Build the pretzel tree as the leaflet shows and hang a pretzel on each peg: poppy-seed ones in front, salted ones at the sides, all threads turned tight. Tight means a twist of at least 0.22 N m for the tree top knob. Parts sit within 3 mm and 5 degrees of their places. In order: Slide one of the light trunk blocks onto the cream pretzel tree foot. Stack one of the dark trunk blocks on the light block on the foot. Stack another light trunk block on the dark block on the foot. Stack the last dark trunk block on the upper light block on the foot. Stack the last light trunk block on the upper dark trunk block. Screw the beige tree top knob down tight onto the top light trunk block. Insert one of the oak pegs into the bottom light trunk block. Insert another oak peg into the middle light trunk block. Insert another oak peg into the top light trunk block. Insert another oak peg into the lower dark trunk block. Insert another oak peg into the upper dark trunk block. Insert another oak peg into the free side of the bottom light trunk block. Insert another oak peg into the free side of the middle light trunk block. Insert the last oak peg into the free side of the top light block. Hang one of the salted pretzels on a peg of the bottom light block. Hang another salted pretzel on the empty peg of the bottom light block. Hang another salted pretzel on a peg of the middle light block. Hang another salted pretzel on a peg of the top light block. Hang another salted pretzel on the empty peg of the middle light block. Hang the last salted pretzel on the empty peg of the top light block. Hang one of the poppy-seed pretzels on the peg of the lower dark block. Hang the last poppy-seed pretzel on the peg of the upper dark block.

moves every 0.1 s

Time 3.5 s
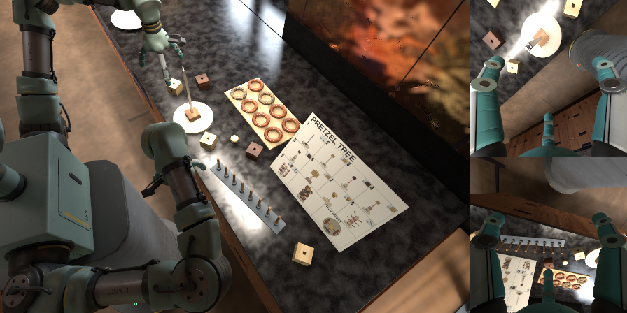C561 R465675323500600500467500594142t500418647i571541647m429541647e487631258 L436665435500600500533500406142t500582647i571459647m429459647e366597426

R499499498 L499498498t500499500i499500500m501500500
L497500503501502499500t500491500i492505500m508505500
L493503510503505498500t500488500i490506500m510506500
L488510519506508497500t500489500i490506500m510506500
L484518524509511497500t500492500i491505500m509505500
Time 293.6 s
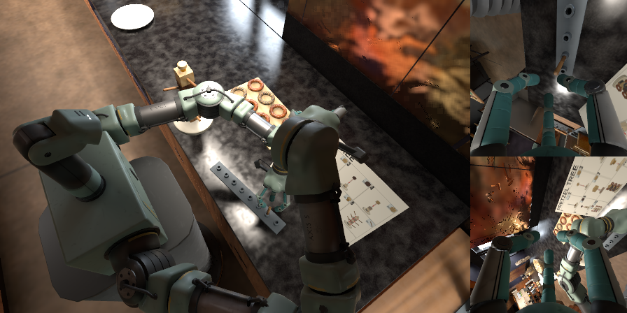C561 R548617337537564568426564479033t500475646i521512647m479513647e532614237 L534714325488590459524543587034t500525646i522487646m478487647e480653386

L498511501
L498518501
L499519501501499499500
L498519501
L498516500
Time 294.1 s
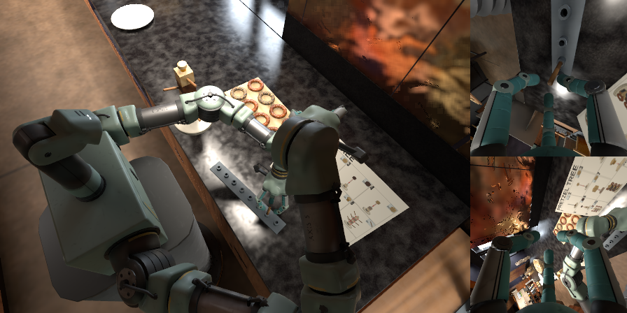C561 R548617337537564568426564479033t500475646i521512647m479513647e532614237 L534722325489591460524542588034t500525646i522487646m478487647e480658385

L498513500500500500500
L498509500
L498504501
hold
hold
L498499500
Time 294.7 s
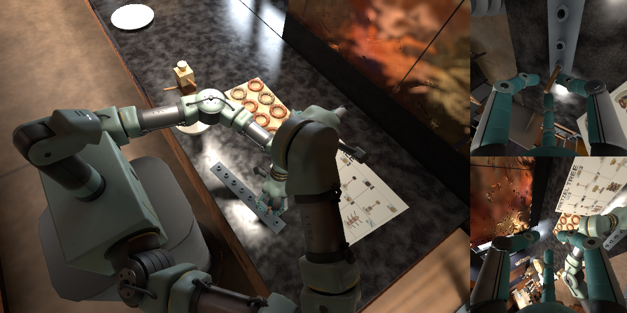C561 R548617337537564568426564479033t500475646i521512647m479513647e532614237 L534726325489591460524542588034t500525646i522487646m478487647e480661385

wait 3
Lt500492500i494504500m507504500
Lt500488500i491506500m510506500
Lt500489500i490506500m511506500
Lt500495500i496502500m505503500
Lt500497500i496502500m504502500
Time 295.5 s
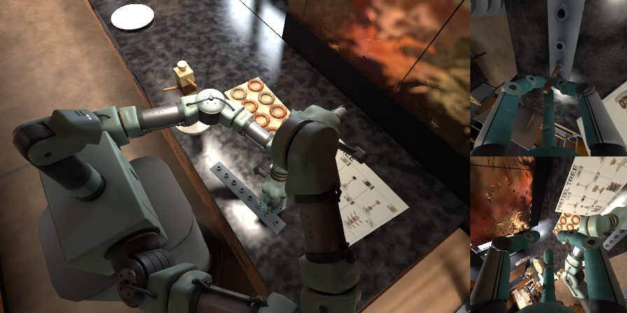C561 R548617337537564568426564479033t500475646i521512647m479513647e532614237 L534726325489591460524542588011t500513647i513493646m488493647e481661385

Lt500496498i496503498m505503497
Lt500490496i488507494m512507493
Lt500487493i485509490m516509490
Lt500490495i486507492m514507492
Lt500492496i488506493m512506493
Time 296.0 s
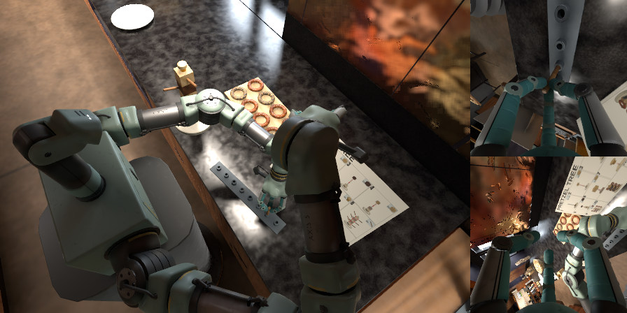C561 R548617337537564568426564479033t500475646i521512647m479513647e532614237 L534726325489591460524542588005t500509645i511494646m491495646e481661385

Lt500493496i489506494m511506494
Lm510505494
Li490505494
Lt500493497
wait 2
L498496500
L498493500
L498489500t500494497m509504495
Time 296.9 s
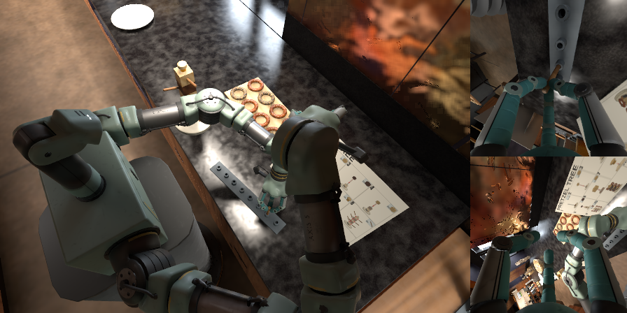C561 R548617337537564568426564479033t500475646i521512647m479513647e532614237 L534725325489591460524542588006t500509646i511494646m491495646e481660385

L498487500i490505495
L498483500i491505495
L498481500
L497480501
L496479502
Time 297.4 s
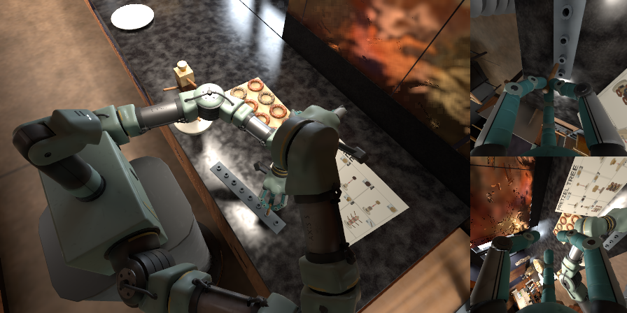C561 R548617337537564568426564480033t500475646i521512647m479513647e532614237 L534718325489591460524542588006t500509646i511494646m491495646e480656386

L492478505499498500500
L487476510499496500500i491504495m509503496
L479474518499493500500
L471472524499492499500
L462470531499489499500
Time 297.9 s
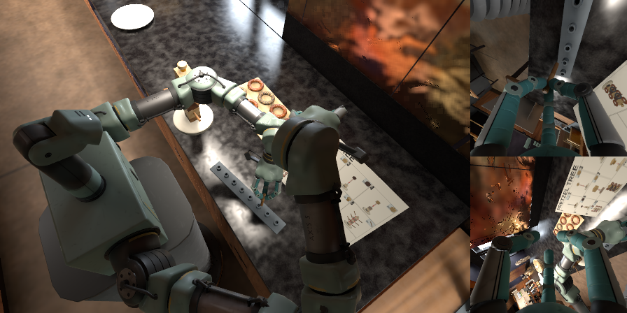C561 R548617337537564568426564479033t500475646i521512647m479513647e532614237 L526706332494590458517543589006t500509646i511494646m491495646e475649397

L456469537499487499500t500495497
L451468541498485500500m508503496
L449468543497484500500i492504496
L448467543497484500500i491504495m509504495
L448467543497484500500t500494497i490505494m510504494
